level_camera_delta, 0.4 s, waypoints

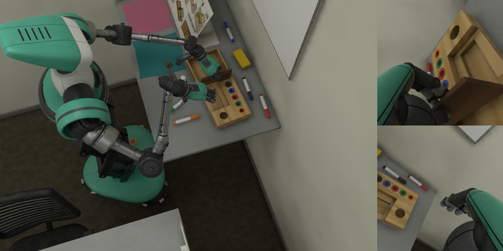R -20 1395 732, 0 100 0, 96 0 28, 96, tips 15 -12 123, 21 106 124, 4 106 125, -13 107 122, -28 104 102. L 67 1658 994, 40 91 13, -48 9 88, 2, tips 14 -36 124, 28 -51 125, 5 -55 125, -10 -42 57, -20 -38 53. Base. Camera 1761, -4 92 40, 100 4 0

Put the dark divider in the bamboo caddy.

R500500500 L499505500500500500498t505467484i492514493m499516492r500500499l501500500
